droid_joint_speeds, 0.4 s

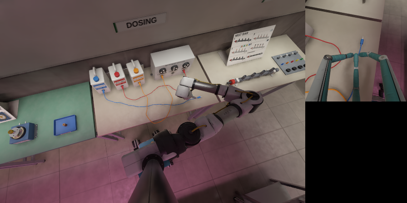R joints 84 91 -102 131 -129 96 68, 299 -502 90, 7 -54 -84, -91 32 -27, 19, tips 0 -16 200, 15 9 200, 12 -7 186. Torso joints 429. Base. Camera 31 -33 1078, 33 -14 -93, -39 -92 0

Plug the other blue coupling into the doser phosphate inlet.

[-0.16, 0.00, -0.09, -0.23, -0.10, -0.21, 0.13, 0.89, 0.000, 0.000, 0.000, 0.000, 0.000, 0.000, 0.000, 0.000, 0.000, 0.000, 0.000, 0.000, 0.000]
